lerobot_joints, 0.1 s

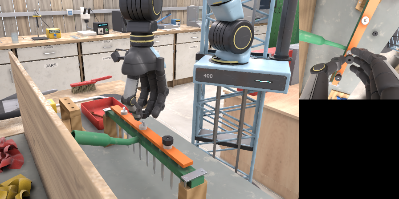R joints 40 23 30 117 -16 43 -166, 599 -145 205, 0 0 -100, -97 24 0, 21, tips 0 -22 176, 30 13 176, 0 22 179, -30 13 176. Torso joints 523. Camera 1210 144 495, -85 -38 -36, -40 92 -1
{"j1.pos": 39.9, "j2.pos": 23.2, "j3.pos": 29.6, "j4.pos": 117.3, "j5.pos": -16.3, "j6.pos": 43.4, "j7.pos": -166.3, "grip.pos": 14, "thumb_x.pos": 0.0, "thumb_y.pos": -22.3, "thumb_z.pos": 175.9, "index_x.pos": 30.3, "index_y.pos": 13.2, "index_z.pos": 176.2, "middle_x.pos": 0.0, "middle_y.pos": 22.5, "middle_z.pos": 178.5, "ring_x.pos": -30.3, "ring_y.pos": 13.4, "ring_z.pos": 176.2, "t1.pos": 523.3}

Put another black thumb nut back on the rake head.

{"j1.pos": 40.2, "j2.pos": 23.5, "j3.pos": 29.6, "j4.pos": 117.5, "j5.pos": -16.7, "j6.pos": 42.8, "j7.pos": -166.1, "grip.pos": 4, "thumb_x.pos": 0.0, "thumb_y.pos": -13.9, "thumb_z.pos": 173.2, "index_x.pos": 30.3, "index_y.pos": 13.1, "index_z.pos": 176.3, "middle_x.pos": 0.0, "middle_y.pos": 7.8, "middle_z.pos": 173.6, "ring_x.pos": -30.3, "ring_y.pos": 13.3, "ring_z.pos": 176.2, "t1.pos": 522.8}
